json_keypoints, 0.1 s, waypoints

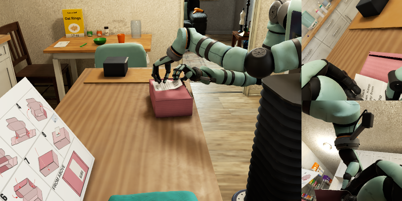R 535 -114 958, 68 67 -31, 45 -4 89, 0, tips 13 35 103, 17 44 104, 4 44 104. L 600 -101 961, 0 0 -100, -91 42 0, 6, tips 12 -30 105, 18 -48 105, 4 -48 105. Base. Camera 746 934 1363, -9 -90 -42, -99 11 -2
{"right": {"points": [453.6, -193.7, 994.6, 530.4, -113.1, 948.7, 539.4, -113.9, 966.6], "thumb": [13.0, 35.5, 103.3], "index": [17.2, 43.5, 103.9], "middle": [3.9, 43.9, 104.3]}, "left": {"points": [599.2, -101.5, 1081.3, 587.8, -95.4, 961.3, 611.2, -106.3, 961.3], "thumb": [12.3, -30.0, 104.7], "index": [17.6, -48.3, 105.1], "middle": [3.6, -48.5, 105.0]}, "base": [0.0, 0.0, 0.000]}

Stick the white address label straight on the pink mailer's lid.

{"right": {"points": [453.6, -193.6, 995.0, 530.0, -112.9, 948.7, 539.4, -113.7, 967.2], "thumb": [14.8, 42.2, 100.8], "index": [17.2, 37.8, 102.4], "middle": [4.0, 41.7, 103.1]}, "left": {"points": [597.9, -101.7, 1062.9, 586.8, -95.9, 942.9, 610.0, -107.0, 943.0], "thumb": [12.2, -30.2, 103.8], "index": [17.6, -48.5, 105.1], "middle": [3.6, -48.5, 104.7]}, "base": [0.0, -0.1, 0.000]}
